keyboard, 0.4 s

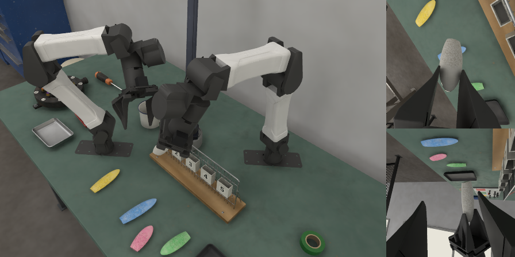R -153 575 641, 22 66 -71, 83 26 50, 75. L -64 563 557, -43 90 -2, 90 43 -3, 30. Camera 1633, 1 68 73, 100 -1 0

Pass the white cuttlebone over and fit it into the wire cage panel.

R> a5 f2 w4 i1 j1 L> d17 f2 w12 k9 e12 l5 x1
